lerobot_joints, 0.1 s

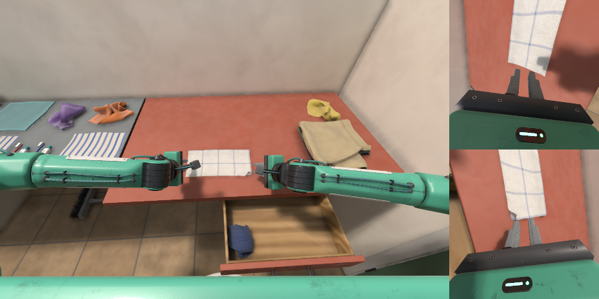R joints 62 53 -92 125 21 -49 -6, 538 -126 881, 62 41 -67, 73 1 68, 17. L joints 75 48 -104 126 20 -67 6, 550 154 890, 68 -14 -72, -73 -2 -69, 17. Torso joints 655. Base. Head 0 48. Camera 133 0 1444, 67 0 -75, 0 -100 0
{"right_j1.pos": 61.7, "right_j2.pos": 53.0, "right_j3.pos": -91.8, "right_j4.pos": 125.4, "right_j5.pos": 20.8, "right_j6.pos": -48.9, "right_j7.pos": -6.2, "right_grip.pos": 16, "left_j1.pos": 74.9, "left_j2.pos": 48.1, "left_j3.pos": -104.3, "left_j4.pos": 126.4, "left_j5.pos": 20.1, "left_j6.pos": -67.0, "left_j7.pos": 5.8, "left_grip.pos": 15, "t1.pos": 655.3, "forward.pos": 0.0, "left.pos": 0.0, "turn_left.pos": 0.0, "pan.pos": -0.1, "tilt.pos": 48.1}

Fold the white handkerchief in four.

{"right_j1.pos": 61.7, "right_j2.pos": 53.4, "right_j3.pos": -91.8, "right_j4.pos": 125.7, "right_j5.pos": 21.0, "right_j6.pos": -48.8, "right_j7.pos": -6.3, "right_grip.pos": 16, "left_j1.pos": 75.0, "left_j2.pos": 48.3, "left_j3.pos": -104.2, "left_j4.pos": 126.8, "left_j5.pos": 20.4, "left_j6.pos": -67.3, "left_j7.pos": 5.7, "left_grip.pos": 15, "t1.pos": 655.2, "forward.pos": 0.0, "left.pos": 0.0, "turn_left.pos": 0.0, "pan.pos": -0.2, "tilt.pos": 48.1}
